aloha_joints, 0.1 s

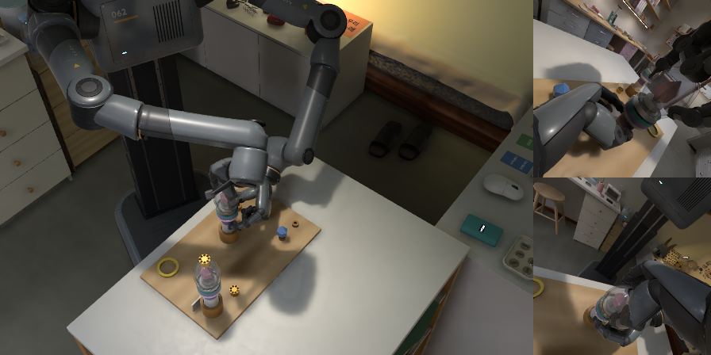R joints 83 19 -77 61 118 -103 -121, 522 13 177, 0 -1 -100, -100 0 0, 50, tips 16 13 124, 27 79 125, 6 80 125, -13 41 58. L joints 48 56 -83 89 -138 -11 -68, 522 20 76, -5 -94 -34, -98 -1 19, 14, tips 17 -26 123, 25 -67 124, 6 -45 63, -14 -43 57. Torso joints 700. Camera 1371 -289 1279, -59 28 -76, 45 89 -1
[0.842, 0.982, -1.446, 1.548, -2.410, -0.200, -1.196, 0.15, 0.017, -0.026, 0.123, 0.025, -0.067, 0.124, 0.006, -0.045, 0.063, -0.014, -0.043, 0.057, 1.446, 0.333, -1.347, 1.065, 2.064, -1.799, -2.106, 0.52, 0.016, 0.013, 0.124, 0.027, 0.079, 0.125, 0.006, 0.080, 0.125, -0.013, 0.041, 0.058, 0.700]

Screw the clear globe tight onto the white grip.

[0.841, 0.982, -1.446, 1.546, -2.409, -0.200, -1.195, 0.00, 0.025, -0.065, 0.107, 0.022, -0.029, 0.104, 0.006, -0.045, 0.063, -0.013, -0.043, 0.057, 1.391, 0.509, -1.324, 1.243, 2.146, -1.524, -1.690, 0.37, 0.018, 0.038, 0.120, 0.026, 0.066, 0.123, 0.006, 0.067, 0.122, -0.013, 0.042, 0.057, 0.700]
